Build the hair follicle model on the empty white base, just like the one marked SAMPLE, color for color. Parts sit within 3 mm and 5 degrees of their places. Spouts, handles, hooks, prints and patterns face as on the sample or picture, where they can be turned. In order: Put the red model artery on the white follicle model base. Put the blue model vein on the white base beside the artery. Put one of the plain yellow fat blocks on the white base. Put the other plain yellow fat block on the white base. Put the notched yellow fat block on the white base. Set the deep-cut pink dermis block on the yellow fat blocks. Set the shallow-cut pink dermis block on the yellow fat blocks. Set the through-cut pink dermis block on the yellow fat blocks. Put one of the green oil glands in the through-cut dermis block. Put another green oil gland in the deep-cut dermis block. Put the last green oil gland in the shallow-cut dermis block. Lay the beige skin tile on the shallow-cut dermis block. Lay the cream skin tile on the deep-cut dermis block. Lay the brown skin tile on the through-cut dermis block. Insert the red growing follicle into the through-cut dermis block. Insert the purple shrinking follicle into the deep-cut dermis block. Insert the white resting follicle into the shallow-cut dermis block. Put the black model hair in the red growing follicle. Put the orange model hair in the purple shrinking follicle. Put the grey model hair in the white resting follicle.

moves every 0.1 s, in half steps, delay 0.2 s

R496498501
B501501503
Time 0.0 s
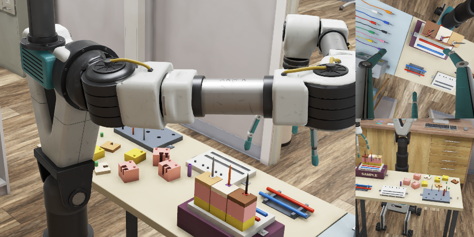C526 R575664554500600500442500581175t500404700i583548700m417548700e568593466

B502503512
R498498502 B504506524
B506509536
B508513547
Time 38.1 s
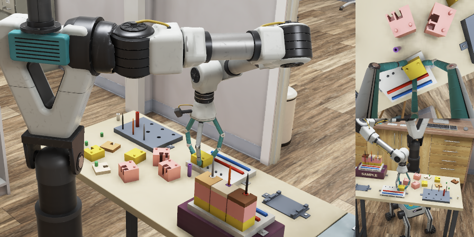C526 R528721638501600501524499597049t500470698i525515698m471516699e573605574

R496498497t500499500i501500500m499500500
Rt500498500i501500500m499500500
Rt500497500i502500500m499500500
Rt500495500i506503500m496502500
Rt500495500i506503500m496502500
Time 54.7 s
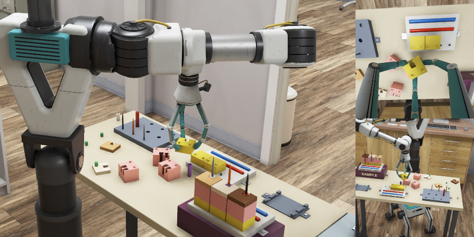C526 R518704627499600501517501401050t500469699i527516699m473517699e575604564

R614526462500548498500
R582542473500536498500
R550558482500522498500
R526558492500512500500
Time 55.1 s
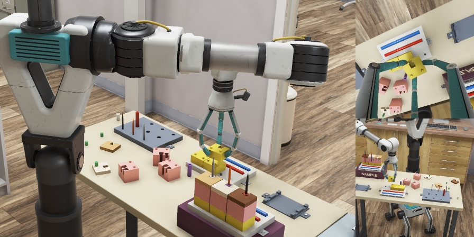C526 R542705620500600500484500401050t500468699i526516699m472515699e575606542

R509548495
R500530498
Ri486492496m518489495
hold
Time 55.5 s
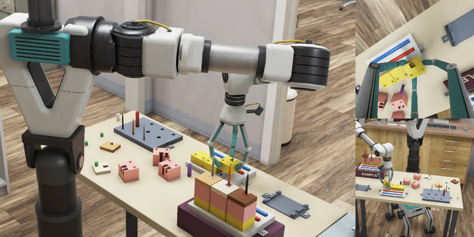C526 R549716618499600500473500404050t500468699i526516699m472515699e575607541

hold
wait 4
R494500501500498498500
R491502503503498496500i485491496m518488495
R491504503
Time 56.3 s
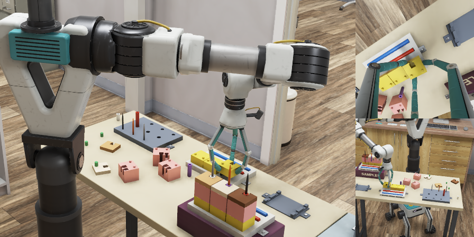C526 R549717618500600500473500404050t500468699i526516699m472516699e575607541

R494504501502498498500
R496506499
R496510499
R496512497
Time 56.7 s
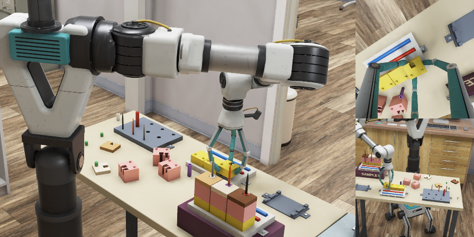C526 R548718618501600501475501403050t500468699i526515699m472516699e575607542

R496514497
R496512497
R496512497
hold
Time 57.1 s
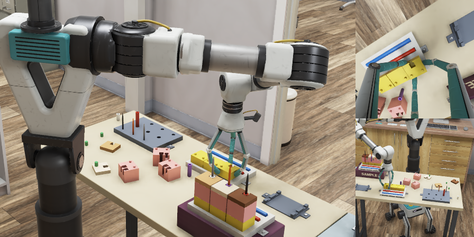C526 R548720618501600501475502403050t500468699i527515699m472516699e575607543

hold
hold
R496502497
R496500497t499511498i489493497m513491497
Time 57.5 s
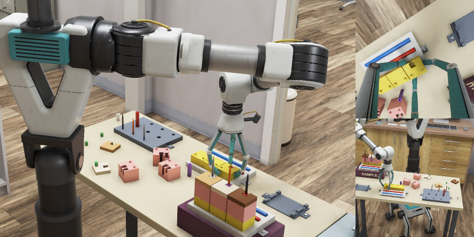C526 R548721618501600502475502403050t500468699i527515699m473516699e575607544

R496498497t500504499i496498499m504497499
Rt500499500i501500500m499500500
Rt500499500i501501500m499501500
Rt500499500i501501500m499501500
Rt500498500i502501500m498501500
Rt500495500i505503500m495502500
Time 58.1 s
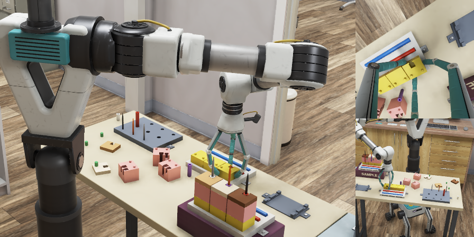C526 R548721618501600501475502403055t500465699i529516699m471517699e575607543

Rt500494500m496502500
Rt500497500m497502500
R496492499
R498482500
R494466499
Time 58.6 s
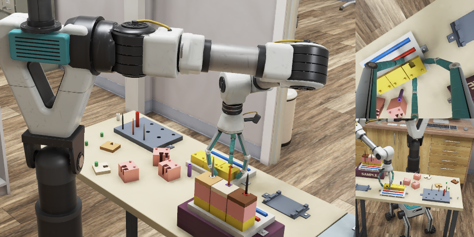C526 R548721618501600501475502403065t500460699i533519699m466519699e575607543

R490446500
R473440502500502500500
R451446504500506500500
R420462507500508500500
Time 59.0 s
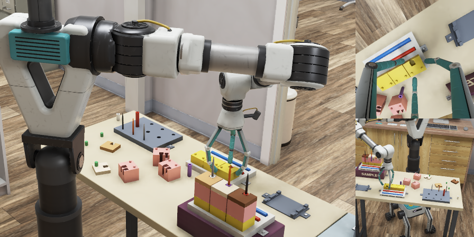C526 R547717618501600502475502403065t500460699i533519699m466519699e575607542

R389478512498510500500
R364490514498512500500t500499500i502502500m498501500e504496596
R347496515498514502500e500492622
R350498513498514502500
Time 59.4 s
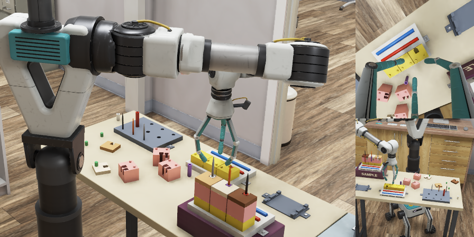C526 R537709619501600502471502404065t500460699i533519699m466519699e575606545

R364498512500514502500
R391502508500512502500
R422510505
R451516502
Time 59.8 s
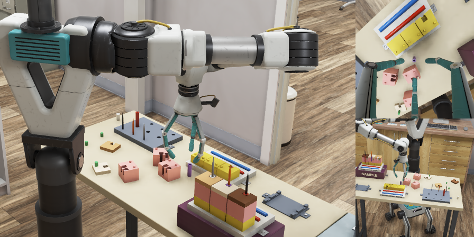C526 R510709622501600500463501407069t500459699i535521699m465520699e573605572

R476522498500502500500
R490518498
hold
hold
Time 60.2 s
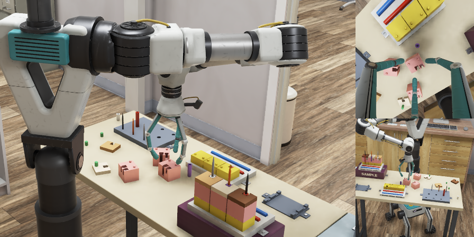C526 R503712623500600500461500408069t500459699i535521699m465520699e572607579

hold
hold
R498510500
R498520498
R498530498
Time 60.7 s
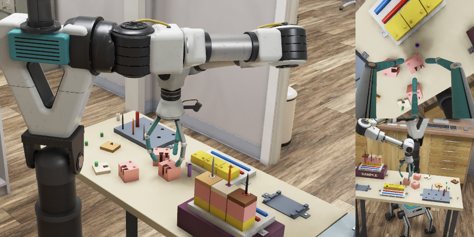C526 R502713623500600500460500408069t500459699i535521699m465520699e571607579

R496530497
R496526497
R496518499t500503500i498499500m502499500
R498512500500500500500t500505500i496498500m504498500
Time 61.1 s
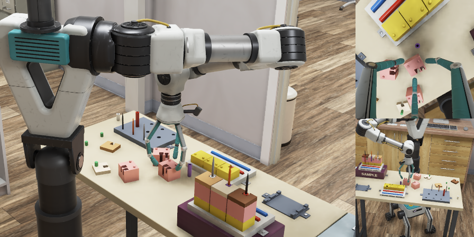C526 R502718623500600500460500408069t500459699i535521699m465520699e571609581

hold
Rt500505500i496498500m504498500
Rt500505500i497498500m504498500
Rt500505500i497497500m504498500
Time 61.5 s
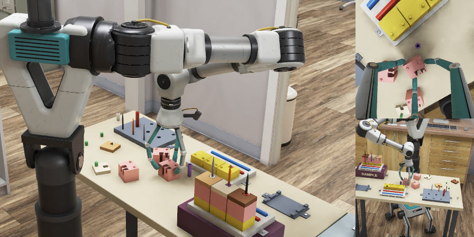C526 R503720623500600500460500408061t500464699i532519699m468519699e571610581

Rt500505500i497498500m504498500
Rt500499500i496498500m499500500
Rt500503499i496498499m504496499
Rt500509498i490494498m511492498
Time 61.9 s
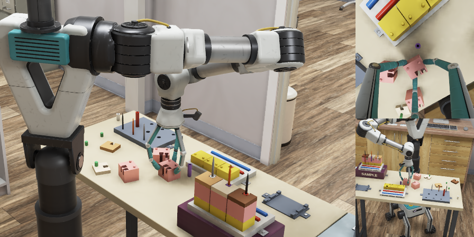C526 R502721623500600500460500408054t500468700i529517699m471518699e571610581

Rt500515496i485491496m519489495
R496496497i484490496
R496490497t500514497i485491496
R498478498m517488495e504486488
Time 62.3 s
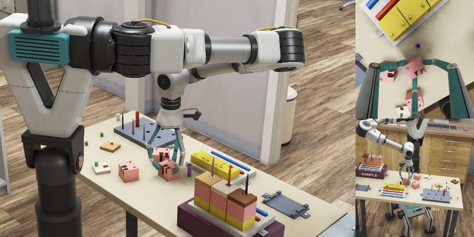C526 R502721623500600500460500408051t500470699i527516699m472517699e571610581

R498462500500498500500
R502444500500488500500
R508430501500474500500
R516426501500450500500
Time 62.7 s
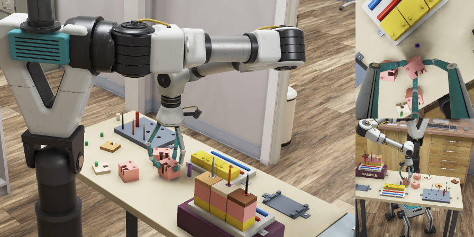C526 R502718623500600500461500408050t500470699i527516699m472518699e571609581

R526430502500426500500
R534444504500404500500
R540460505500390500500
R542476503500382500500e511490449
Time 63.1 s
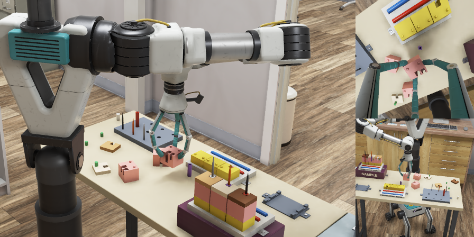C526 R505707623500600500483500401050t500470699i527516699m472518699e573605575

R544488503500378498500t500512497m516487495e510492455
R544494503500376498500e507494457
R544496505500376500500
R544498505500376500500
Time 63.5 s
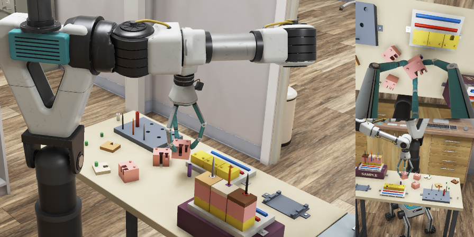C526 R513702624500600500553500415050t500470699i527516699m472517699e574602566

R544498505500376500500
R542498503500376498500
R544496505500376498500
R544496505500376500500
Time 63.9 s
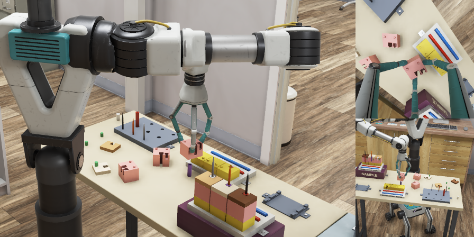C526 R520702625500600500592500462050t500469699i527516699m472517699e575603561

R544496505500376500500
R544498503500376500500
R544498503500376500500
R542498505500382500500
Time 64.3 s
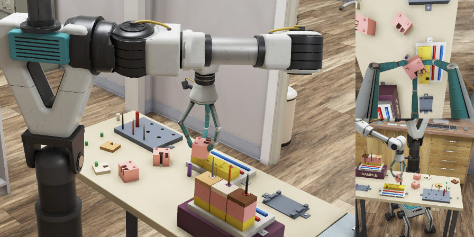C526 R528702626500600500595500530050t500469699i527516699m472517699e575604556

R538496504500392500500e501498480
R530500503500412498500e503498484
R520506501500434498500e502498490
R510514500500458498500e501502494
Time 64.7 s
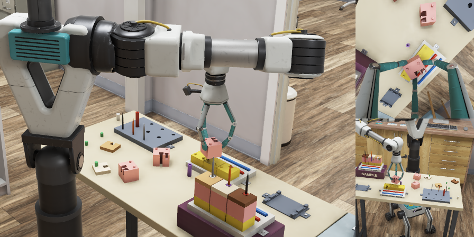C526 R536702627500600500549500587050t500469699i527516699m472517699e576604552

R504518499500478500500e502502498
R500518498
hold
hold
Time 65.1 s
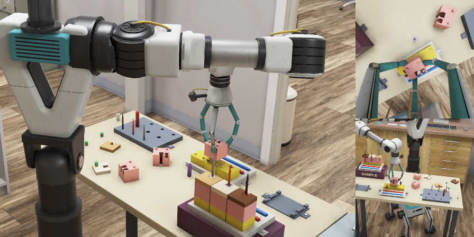C526 R538704628500600500528500596050t500469699i527516699m472517699e576604552

hold
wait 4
R496500499502500500500
R494504501504498499500
R494506499t500512498i485491496m516486495
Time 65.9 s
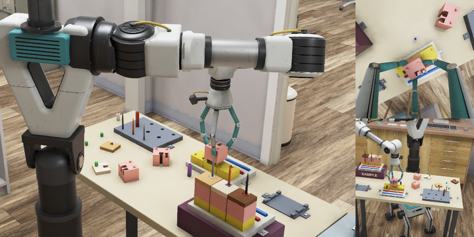C526 R538706627500600500527500596050t500469699i527516699m472517699e576604553

R494506499
R496506499
R496508499
R496512497t499514497i486492496m517489495
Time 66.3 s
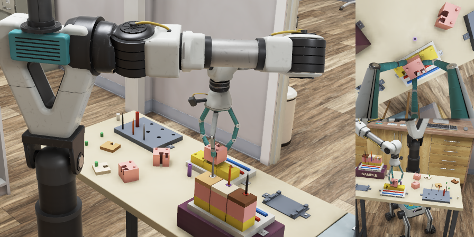C526 R538708628501600502526498597050t500469699i526515699m471516699e576604553

R496514497
R496514497
R496512497
Rt499513498i487490496m518488495
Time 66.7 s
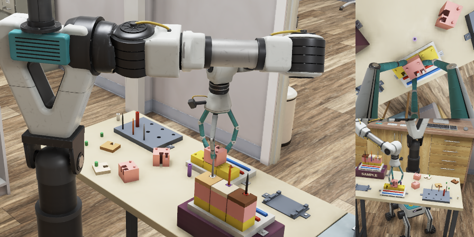C526 R538709628501600502526498597050t500469699i526516699m471516699e576604553

hold
hold
R496504497
R496500497t499509498i491493497m514491496
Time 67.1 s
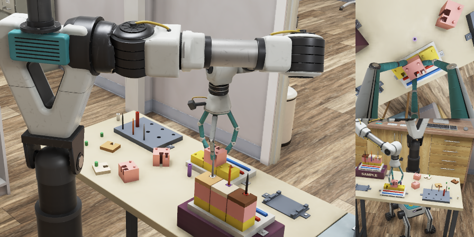C526 R538710628501600502526498597050t500470699i525516699m471516699e575604554

Rt500503499i497498499m505497499
R496498497t500499500i501500500m499500500
Rt500499500i501500500m499500500
Rt500498500i501501500m499500500
Rt500498500i502501500m499500500
Rt500494500i506503500m496502500
Ri506502501m495503501
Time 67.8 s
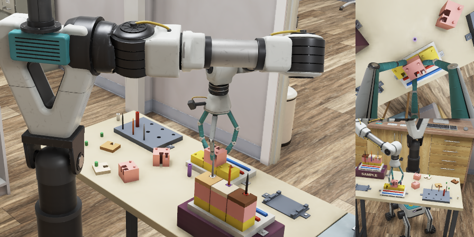C526 R538710628501600502526498597055t500467699i528517699m468518699e575604553

Rt500496501
R498492498t500498501i502501501m500501500
R498480498m502499499
R494462499500502500500m502499500
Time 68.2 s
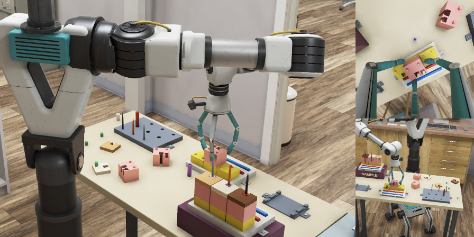C526 R538710628501600502526498597067t500461699i533519699m464521700e575604553

R486442498500506500500
R464438494500518500500
R439448492500536500500
R403468488500556502500
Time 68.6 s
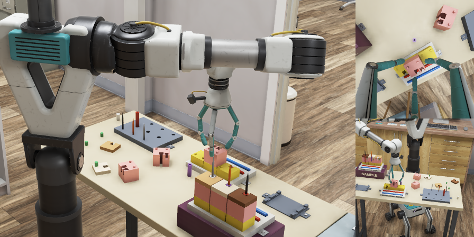C526 R536703628500600502529498596066t500461700i534520700m466520700e576604551

R369484484500576502500e494486572
R345494480498590502500t500498500i502501500m499501500e488482606
R331496478498598502500e480480632
R327498477500602502500
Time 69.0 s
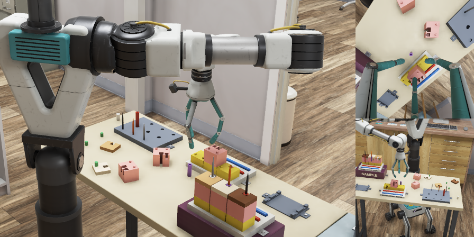C526 R518699625501600502562498578067t500460700i534520700m466520700e575601562

R325500477500604502500
R333514478500600502500
R345530478500592502500e425528660
R373550483500578502500e428544630
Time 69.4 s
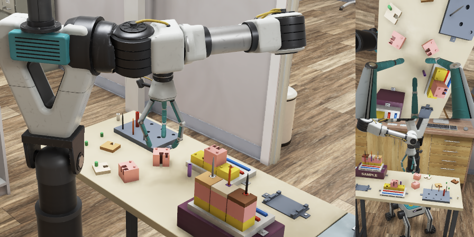C526 R493699622501600501592499539069t500459700i535521700m465520700e570600583

R405564484500558502500e440550593
R441566490500538502500e461552552
R471554493e482538521
R488534496e500522502
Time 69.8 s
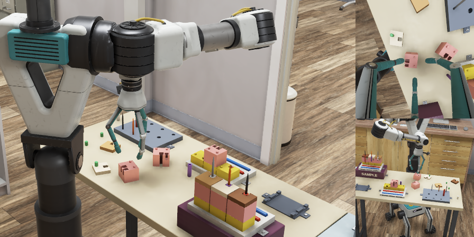C526 R472709620501600500600499495069t500459700i536521700m465520700e555608611

hold
hold
hold
hold
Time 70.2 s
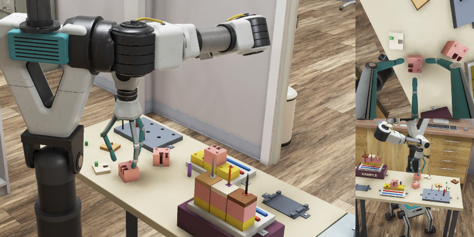C526 R471713619500600500600500492069t500459700i536521700m465520700e553611612

R498510498
R498522498
R498532498
R498532500
R498526500
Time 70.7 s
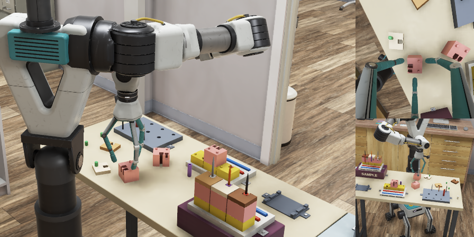C526 R471715619500600500600500492069t500459700i536521700m465520700e553612612

R496520499t500503500i498498500m503498500
R496512499t500505500i496497500m504497500
Rt500505500i496497500m505497500
Rt500505500i495498500m505497500
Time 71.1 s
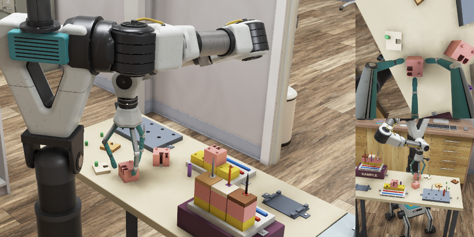C526 R471720619500600500600500492066t500460700i535520700m466520700e552615613

R498500498t500505500i495498500m505497500
Rt500506500i495497500m505497500
Rt500501500i495497500m501500500
Rt500505498i494496498m507496498
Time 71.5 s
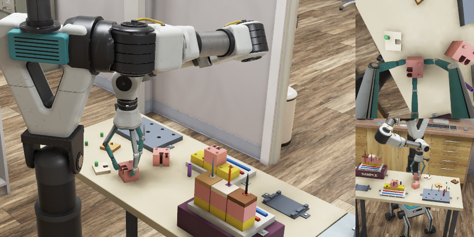C526 R471721620500600500600500492054t500467700i529517700m472516700e552615613

Rt500510497i487492496m513492496
Rt500515496i482489494m519489494
hold
R496494497i483489495m517490495
R496488497
R498478500500502500500
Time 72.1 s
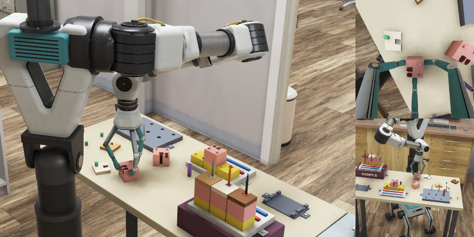C526 R471721619500600500600500492050t500469699i527517699m474515699e552615613

R502466500500508500500
R513452504500520500500
R525438508500538500500e538462458
R540432513500560500500e549460439
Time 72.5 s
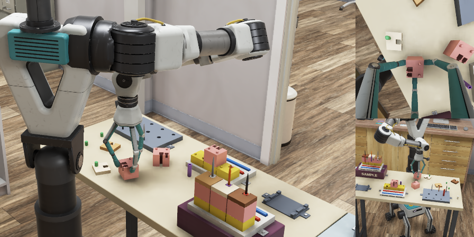C526 R471717620500600500600500490050t500469699i527517699m474515699e553614612

R556432519500582500500e553462424
R567442521500598500500e556474410
R575456525500608498500e556484406
R577470525500614498500e547488411
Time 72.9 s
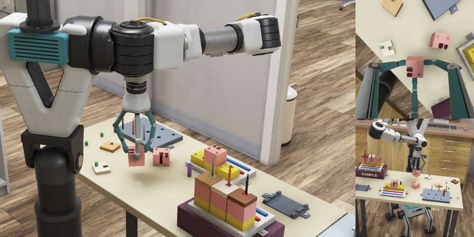C526 R480706623500600500587500450050t500469699i527517699m474515699e562607601

R579484525500614498500
R579492527500616500500
R577496525500614500500
R577496525500614500500
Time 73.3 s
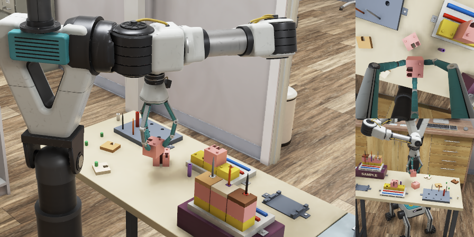C526 R493702627500600500538500408050t500469699i527517699m474515699e569606587

R577496525500614498500e521500435
R577496527500616498500e516498444
R577498527500616498500e513498449
R579498527500614498500e512496451
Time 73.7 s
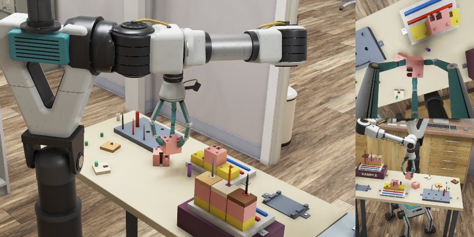C526 R505702631500600500482500402050t500469699i527517699m474515699e571607579

R579498525500614498500
R573496524500606500500
R563496521502596500500
R548500516502576498500i483488495
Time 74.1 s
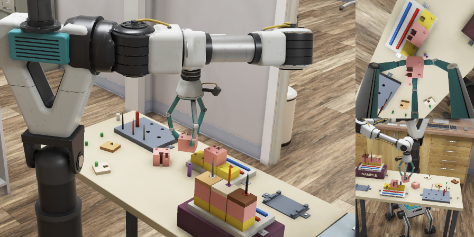C526 R520702636500600500421500439050t500469699i527517699m474515699e574606570

R533508510500554498500
R519516507500532498500
R508520503
R502518500
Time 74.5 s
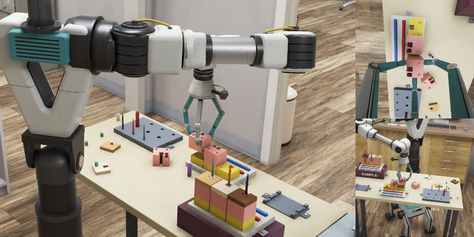C526 R527703638500600500405500470050t500469699i528516699m474515699e574606568

hold
R496502497500500500500
hold
hold
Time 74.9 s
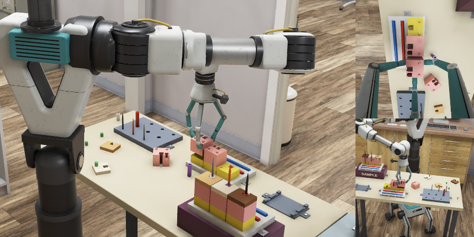C526 R528706639500600500403500474050t500469699i528516699m474515699e574607568

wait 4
R501500496
R501502494
R503504492
R501504494500502498500i484487495
R499506496
